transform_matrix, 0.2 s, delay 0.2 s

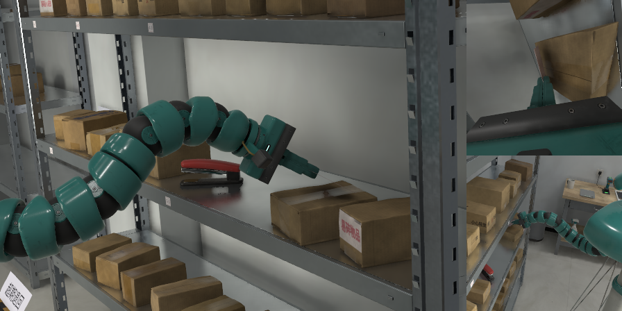R 737 251 115, 71 44 -54, -46 -29 -84, 0. Camera 935 -1113 469, -24 95 -22, 97 22 -8
matrix: 0.528 -0.459 0.714 0.737 -0.849 -0.286 0.444 0.251 0.000 -0.841 -0.541 0.115; gripper: 0.000

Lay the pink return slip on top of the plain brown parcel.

matrix: 0.521 -0.463 0.717 0.738 -0.854 -0.282 0.438 0.252 -0.001 -0.840 -0.542 0.105; gripper: 0.018
